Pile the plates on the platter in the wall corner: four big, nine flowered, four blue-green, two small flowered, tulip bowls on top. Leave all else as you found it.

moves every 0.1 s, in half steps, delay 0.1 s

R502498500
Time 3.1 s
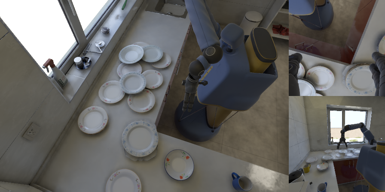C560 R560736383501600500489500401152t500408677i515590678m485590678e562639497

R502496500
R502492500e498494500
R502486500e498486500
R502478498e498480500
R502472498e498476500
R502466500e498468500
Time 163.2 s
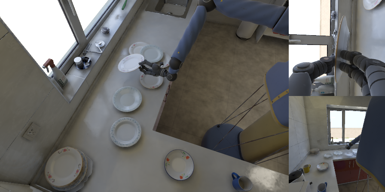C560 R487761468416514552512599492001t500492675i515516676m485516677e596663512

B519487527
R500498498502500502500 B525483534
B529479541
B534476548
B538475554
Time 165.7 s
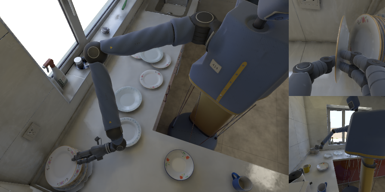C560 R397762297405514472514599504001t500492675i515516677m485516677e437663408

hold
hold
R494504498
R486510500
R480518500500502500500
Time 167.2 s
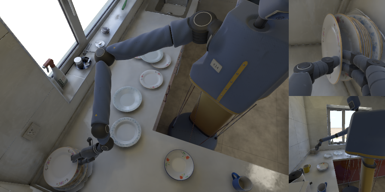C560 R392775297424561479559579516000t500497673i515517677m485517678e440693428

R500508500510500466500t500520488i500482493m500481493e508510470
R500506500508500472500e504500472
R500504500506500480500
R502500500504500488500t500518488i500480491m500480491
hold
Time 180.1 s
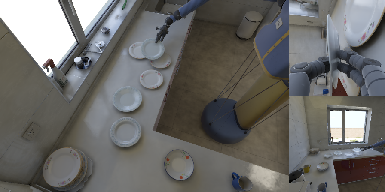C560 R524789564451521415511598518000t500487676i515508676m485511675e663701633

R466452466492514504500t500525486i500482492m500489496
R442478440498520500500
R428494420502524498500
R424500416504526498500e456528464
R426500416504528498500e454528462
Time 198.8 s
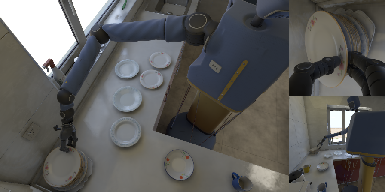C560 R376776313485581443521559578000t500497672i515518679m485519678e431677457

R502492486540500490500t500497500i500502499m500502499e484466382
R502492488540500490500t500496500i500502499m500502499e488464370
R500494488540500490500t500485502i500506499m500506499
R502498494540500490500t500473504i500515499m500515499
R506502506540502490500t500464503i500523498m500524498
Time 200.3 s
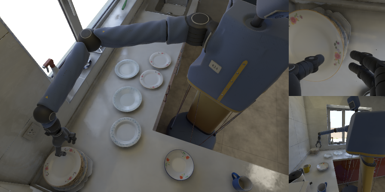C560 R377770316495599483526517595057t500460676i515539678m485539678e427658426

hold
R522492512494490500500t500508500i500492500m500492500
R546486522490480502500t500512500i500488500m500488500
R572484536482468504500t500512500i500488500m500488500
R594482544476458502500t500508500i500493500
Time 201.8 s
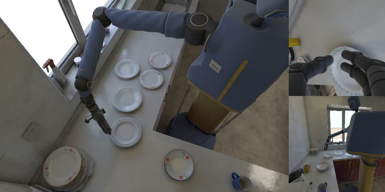C560 R438777345541577451450564558017t500480675i515519677m485519677e436666484

R530514514494486492500
hold
R502498502500498500500
R502498500
hold
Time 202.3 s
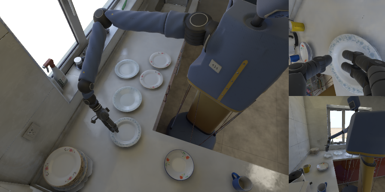C560 R445782349551572453447569549021t500478676i515521678m485521678e436668484

B499499494
B495497481
Rt500499500 B492495467
B489493454
B486491443
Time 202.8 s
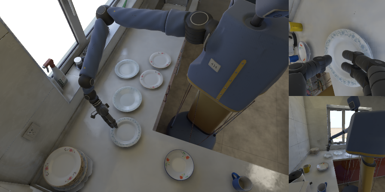C560 R442782360549572451450569552021t500477676i515521678m485521678e441668496

B483490435
B481489430
B481489427
B482490428
B483490432
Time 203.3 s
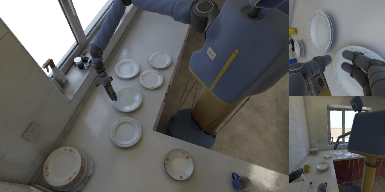C560 R439782416535572440464569562022t500477676i515521678m485521678e471668547

B485491440
B487492450
B490494462
B494496476
hold
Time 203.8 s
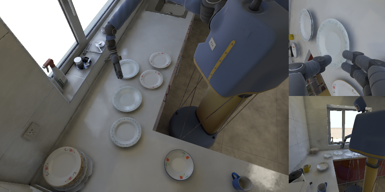C560 R448782464521572434478570568022t500477676i515521678m485521678e507668586

hold
hold
hold
hold
R506510492
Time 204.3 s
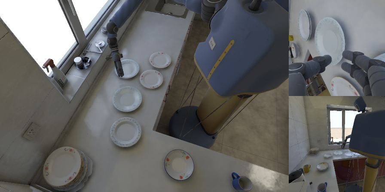C560 R448782465521572434479569569022t500477676i515521678m485521678e508668587

R506528478
R508550464
R510564456
R512572456
R512566464
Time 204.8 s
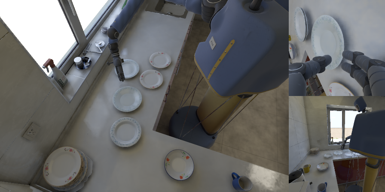C560 R449794457521572434479570569022t500477676i515521678m485521678e502676579

R510550476
R506532486
R504514494
R504502498
hold
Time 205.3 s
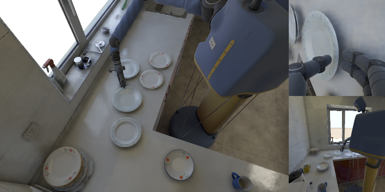C560 R451805452521572434479570569022t500477676i515521678m485521678e500680576

hold
R508502478t500504500i500497500m500495500
R514506460i500496500
R514508456t500504500m500495499
R512506466t500504500i500501500m500500499e486508482
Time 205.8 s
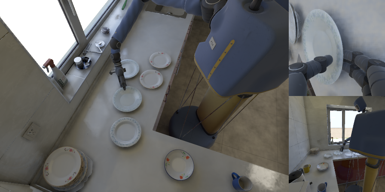C560 R452806447521572434478569569017t500480676i515519678m485519679e498682574

R508504480t500504500
R504500494t500504500
Rt500504500
R502500502t500504500
Rt500504500
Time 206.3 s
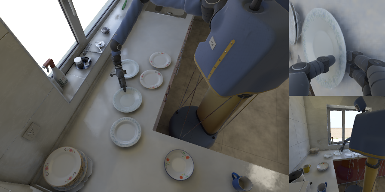C560 R453807444521572434478569569011t500486676i515519678m485519678e496682572

Rt500504500
Rt500504501
Rt500504498i500497499m500497499
Rt500513493i500489496m500488496
Rt500522487i500481493m500481493
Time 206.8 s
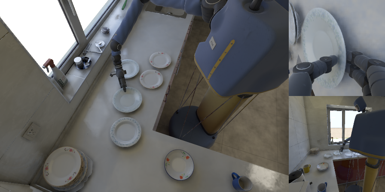C560 R453807444521572434478569569004t500491676i515518677m485518677e496682572

Rt500523487i500481493m500480492
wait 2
Rt500521488
hold
R502494500
R502492502498500500500
R500486504486500496500
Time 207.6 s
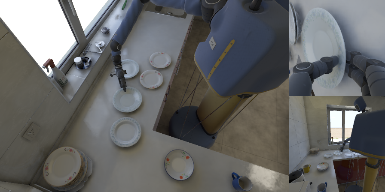C560 R453807444521572433479570568000t500494674i515515677m485515677e497683572

R500482506470500492500
R500476508460500488500
R498468512456500486500
R498464514454500486500
R498460512452500486500
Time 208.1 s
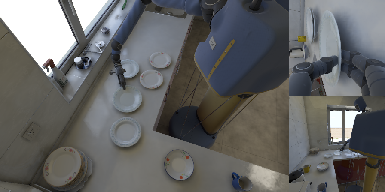C560 R453801446527546415486589544000t500493675i515513676m485513676e503690577

R498448514458500488500
R496434514466500490500t500525485m500484494
R486418498476504494500
R474412478484506496500
R456418452490510498500
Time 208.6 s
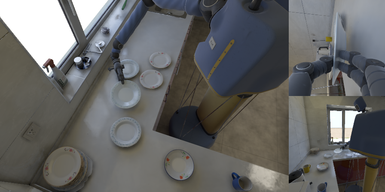C560 R450784448528518406495598517000t500491677i515513676m485513676e508693580

R442432432494514498500
R438440418496516498500
R436442414496516500500
R438446412496516500500
R440452410496518500500
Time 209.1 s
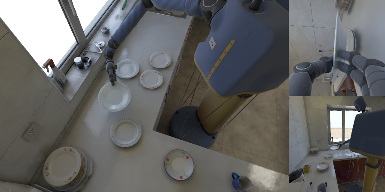C560 R433768428517515403497599515000t500491677i515513676m485513676e503697574

R442458406498518500500
R440460402498518500500
R440464400496518500500
R444468398496518500500
R448472396498518500500e462528434
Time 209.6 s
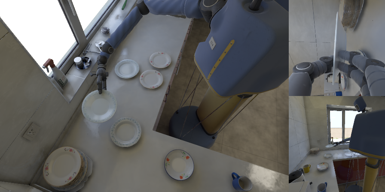C560 R417759405503515401499599515000t500491677i515513676m485513676e495702563

R448474394498520502500t500527484i500486495m500485495e462526430
R450480392498520502500
R452480390498518500500
R456486388498518500500
R460492386498518502500
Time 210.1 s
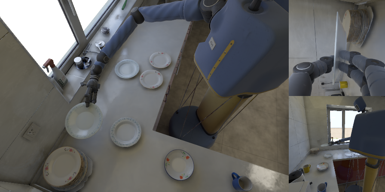C560 R401753374487515402502599515000t500491677i515514676m485514676e483709538

R462496386498518502500
R462498386496518502500
R464502384496518502500
R468510384498518500500
R472514384498518500500
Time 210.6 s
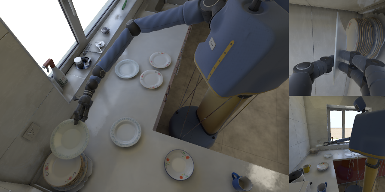C560 R390754347474514405504599514000t500491676i515514676m485514677e477715517

R474516390498516502500
R482512412498512502500
R488506442498510502500
R496502472
R502498490
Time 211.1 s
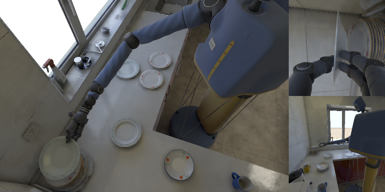C560 R383758321463515408506599514000t500491676i515514676m485514677e475721491

hold
hold
R496512480
R490528464496502502500
R490542462
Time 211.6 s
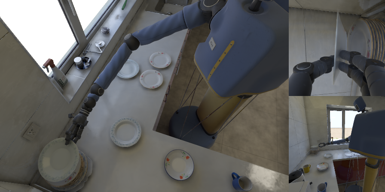C560 R382760318462515409505599514000t500491676i515514676m485514677e475722485

R492546472500500500500
R496536484510500496500
R500516494520502492500
R502502496528500490500
R502500496532500488500
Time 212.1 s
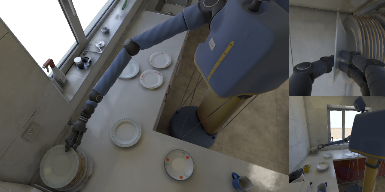C560 R380770313462526411510597524000t500492676i515514676m485514677e473718478

R502500494534500486500i500485494m500483493
R502500494536500484500
R502500496538500484500
R500500498538500484500
R502500496538500484500t500522486i500483493
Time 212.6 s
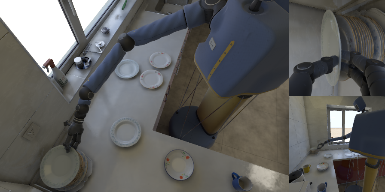C560 R380772313467554423521584550000t500494675i515514677m485515677e466703471

R502498496536500486500
R502498496530500488500
R502498498524500490500t500521488m500481492
hold
R504496500506500498500
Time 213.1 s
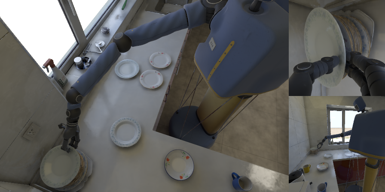C560 R379773312475577441530564571000t500495674i515516677m485516678e464687452

hold
Rt500520489i500481492m500480491
R502500498t500515492i500485494m500485493
R504498496502500500500t500505497i500495498m500495498
R504494496t500499500i500501500m500501500
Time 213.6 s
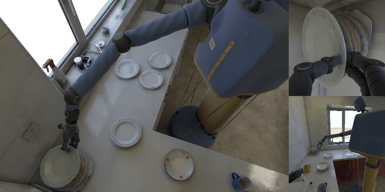C560 R380773313476578442530563572000t500495674i515516678m485516678e464687450

R504492498t500498500i500502500m500502500
R506494504t500497500i500502500m500502500
R508496512t500496500i500503499m500503499
R510496520t500482501i500511499m500511499
R514494526t500482502i500512499m500512499
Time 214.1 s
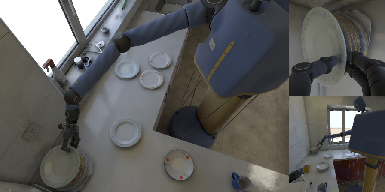C560 R380773314476578443530562572006t500492674i515520678m485520678e464686452

R516494532i500512500m500511500
R518488538t500493501i500506500
R522482540t500497501i500498501m500497501
R528466548500496500500i500493500m500494500
R538458558500490500500i500493500
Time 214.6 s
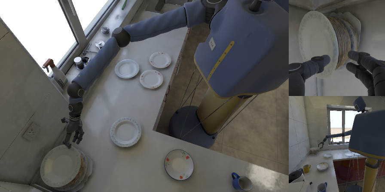C560 R384771323475578443530562572037t500473676i515533678m485533678e462687465

R552478572496478500500m500496500
R566508582494468500500
R574526586492464500500
R576526586490462500500
R576528586492460500500
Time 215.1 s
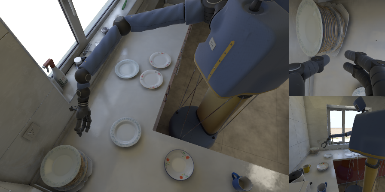C560 R399769343487576436514565575031t500473677i515526678m485526678e462688493

R578528584492460498500
R580528582492462498500
R580530582490462498500
R580530582490460496500
R578528582492460496500
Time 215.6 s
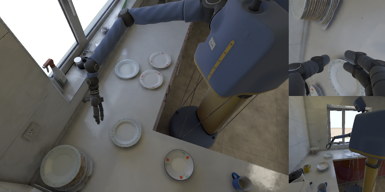C560 R420776365509570430489571570031t500473677i515526678m485526678e468691518

R580528578494462496500
R576526574494464496500
R560520556494470496500
R538512538496480496500
R520506516
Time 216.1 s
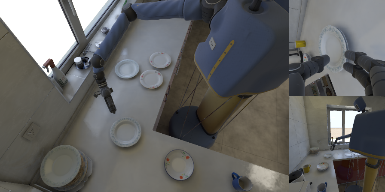C560 R440783386533565432470576558031t500473677i515526678m485526678e473690531

R508500504500496498500
hold
hold
hold
hold
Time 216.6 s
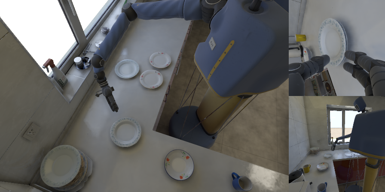C560 R442784388537564433469577556031t500473677i515526678m485526678e473690532

hold
R502500498
hold
R504498500
R504496500
hold
R506508492
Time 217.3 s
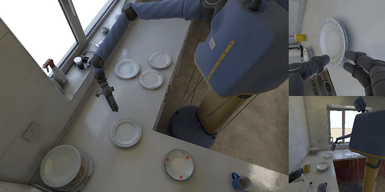C560 R442785388537564433469577556031t500473677i515526678m485526678e473690532

R510526480
R516550468
R520570456
R518572460
R516558474
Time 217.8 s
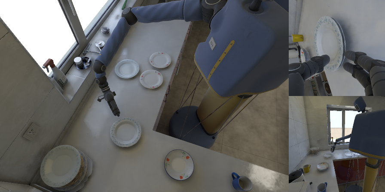C560 R446797381538564433469577556031t500473677i515526678m485526678e472699523

R508532488
R506512496
hold
hold
hold
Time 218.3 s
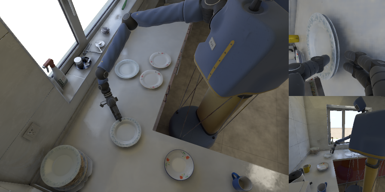C560 R447804378537564433469577556031t500473677i515526678m485526678e472701521

hold
hold
R500496500
hold
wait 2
R512502482t500505500i500496500m500494500
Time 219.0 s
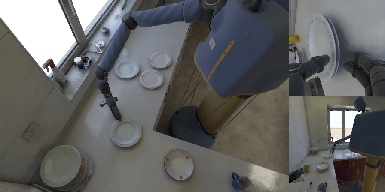C560 R446804378537564433469577556031t500473677i515526678m485526678e472701521

R522504466
R524506464t500505500i500496500m500494500
R518504470t500505500i500496500m500494500
R510502484t500505500i500501500m500499499
Rt500505500i500501500m500499499
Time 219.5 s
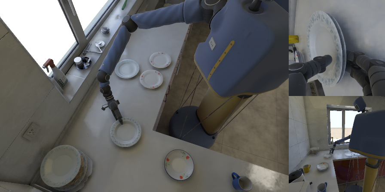C560 R451806371537564433469577556020t500479677i515523678m485522679e472704517

R502498500t500505500
Rt500505500
R502500500t500505500
R502500500t500505500
R502500500t500505500
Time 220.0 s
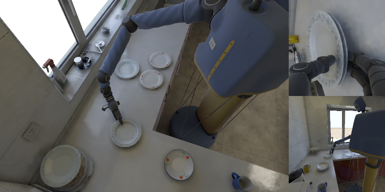C560 R450806371537564433469577556013t500487677i515523678m485522678e472704517

Rt500502499i500499500m500497499
Rt500510495i500492498m500490497
Rt500519490i500485495m500483494
Rt500526485i500480492m500478491
hold
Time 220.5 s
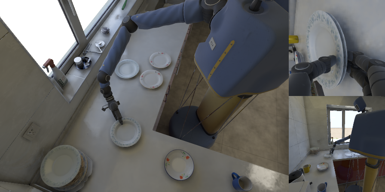C560 R450806372537564433468576556008t500489676i515520677m485520678e472704517

Rt500523487i500481492m500479491
Rt500522488
hold
hold
hold
hold
hold
hold
Ri500480492
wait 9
Rm500478491
Rt500521488
hold
hold
hold
Rt500521489
hold
R502496500
hold
R500492500498500498500
R500484502492500496500
R502480502486500492500
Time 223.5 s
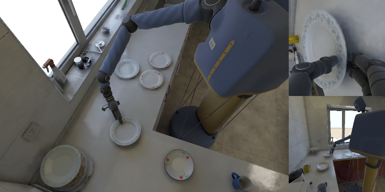C560 R450806372538563432469578555004t500492675i515519677m485519677e473705518

R502476504484500490500m500479491
R500472504482500490500t500522488
R498466502480500490500t500523487i500482493m500480492
R500464504478500488500m500481493
R500460504478500488500
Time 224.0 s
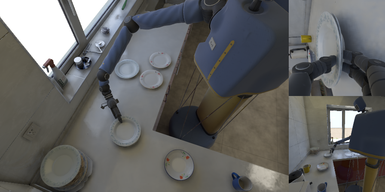C560 R450800372542550424476587543004t500490676i515518676m485517677e475708521

R498458504478500488500t500525486i500483494m500482493
R500458502476500488500t500526485
R500458502476500488500i500480492m500480491
R500456504476500488500
R498444506478500488500m500479491
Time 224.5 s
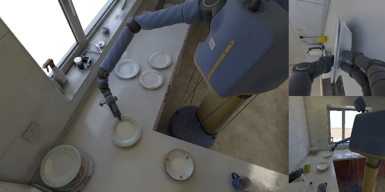C560 R449789373547529416486596525007t500490677i515521677m485519678e479713526

R492428512480500488500
R482410506484504492500
R468410490488510494500
R456412470490514496500
R446416454492520496500
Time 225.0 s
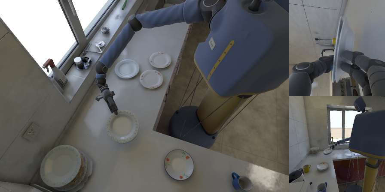C560 R443769373544517412492599515008t500489677i515520677m485519677e481712531

R440422444494524496500m500480492
R436426442494526498500
R434432438494526498500
R430438436494528498500
R428444432494528500500
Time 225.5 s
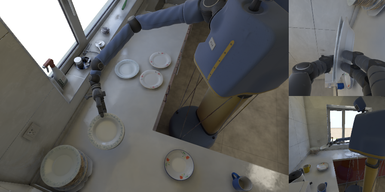C560 R427752360526516405495599516008t500489677i515520677m485519677e479713527

R426450430494530500500
R424458428494532498500t500527484
R424466428494532498500i500481493
R424474426496532500500e496530426
R422482424496532502500
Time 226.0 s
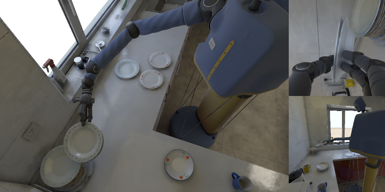C560 R403740339498516401500599516008t500489677i515520677m485519677e475716509

R424494424494532500500
R424506424494532500500
R434512432494530502500
R454510450494522502500m500480493
R474504472496514502500
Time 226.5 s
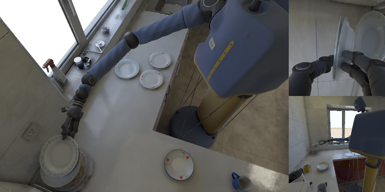C560 R383741322474516405504599516008t500489677i515520677m485519677e474720491

R492498490
R502494498
hold
hold
hold
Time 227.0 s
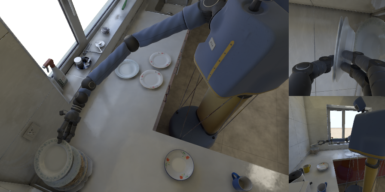C560 R379743318469516406505599516008t500489677i515520677m485519677e474720486

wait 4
Rt500527483
hold
hold
R504494498
hold
R498506484
